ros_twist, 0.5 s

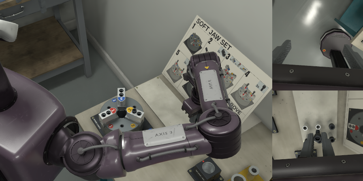R 508 -344 976, 0 0 -100, 89 -46 0, 16. L 495 345 1214, 0 0 -100, 0 -100 0, 110. Base. Camera -191 -500 1973, 55 31 -78, 51 -86 1

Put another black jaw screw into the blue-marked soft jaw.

right_twist: {linear: {x: -0.038, y: 0.230, z: 0.118}, angular: {x: 0.00, y: -0.01, z: -0.43}}
right_gripper: {position: 0.000}
left_twist: {linear: {x: 0.000, y: 0.001, z: 0.000}, angular: {x: 0.00, y: 0.00, z: 0.00}}
left_gripper: {position: 0.110}
cmd_vel: {linear: {x: 0.000, y: 0.000}, angular: {z: 0.000}}
